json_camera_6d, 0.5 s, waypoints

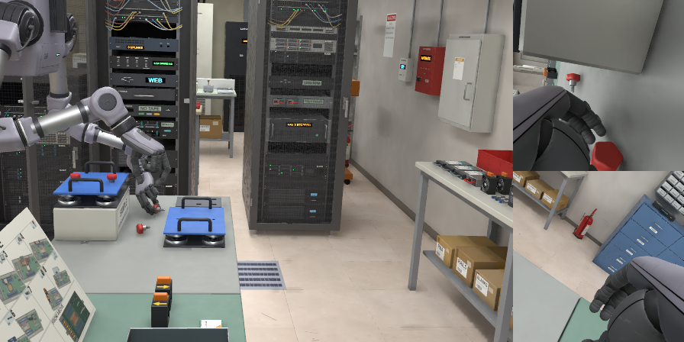R -277 21 1442, -4 97 24, 100 3 6, 31, tips 15 24 125, 22 69 125, 5 69 125, -11 40 66, -27 37 59. L -387 142 2124, 57 81 11, 14 -23 96, 47, tips 15 -16 124, 23 -77 125, 5 -77 125, -11 -40 66, -27 -38 59. Base. Camera 668, 4 -97 -23
{"right": {"position": [-0.277, 0.021, 1.442], "rotation": [-0.053, -0.237, 0.970, 0.998, 0.030, 0.062], "gripper": 0.031, "thumb": [0.015, 0.024, 0.125], "index": [0.022, 0.069, 0.125], "middle": [0.005, 0.069, 0.125], "ring": [-0.011, 0.040, 0.066], "little": [-0.027, 0.037, 0.059]}, "left": {"position": [-0.387, 0.142, 2.124], "rotation": [-0.807, 0.538, 0.244, 0.139, -0.229, 0.963], "gripper": 0.047, "thumb": [0.015, -0.016, 0.124], "index": [0.023, -0.077, 0.125], "middle": [0.005, -0.077, 0.125], "ring": [-0.011, -0.040, 0.066], "little": [-0.027, -0.038, 0.059]}, "base": [0.000, 0.000, 0.000]}

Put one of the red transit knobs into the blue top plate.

{"right": {"position": [-0.277, 0.021, 1.443], "rotation": [-0.055, -0.234, 0.971, 0.998, 0.029, 0.064], "gripper": 0.031, "thumb": [0.015, 0.024, 0.125], "index": [0.022, 0.070, 0.125], "middle": [0.005, 0.069, 0.126], "ring": [-0.011, 0.040, 0.066], "little": [-0.027, 0.037, 0.059]}, "left": {"position": [-0.391, 0.142, 2.125], "rotation": [-0.702, 0.664, 0.257, 0.137, -0.228, 0.964], "gripper": 0.047, "thumb": [0.015, -0.016, 0.124], "index": [0.023, -0.077, 0.125], "middle": [0.005, -0.077, 0.125], "ring": [-0.011, -0.040, 0.066], "little": [-0.027, -0.038, 0.059]}, "base": [0.000, 0.000, 0.000]}
